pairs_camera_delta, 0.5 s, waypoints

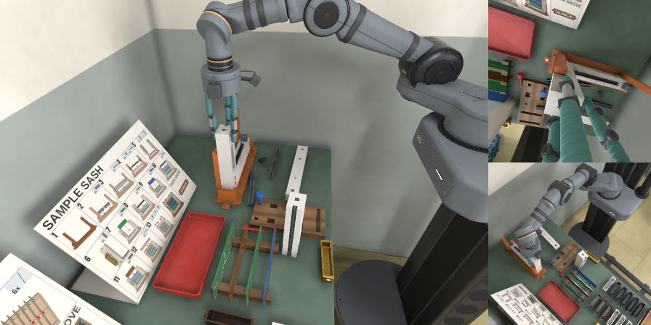R -53 -85 833, 3 78 63, -73 -41 55, 47. Base. Camera 1468, -3 -77 -64

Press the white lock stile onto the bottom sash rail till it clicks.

position x=-1 y=+12 z=+11 rotation rx=+0.5 ry=+0.1 rz=+0.0 grip=-9 | base forward=+0 left=+0 turn_left=+0.0
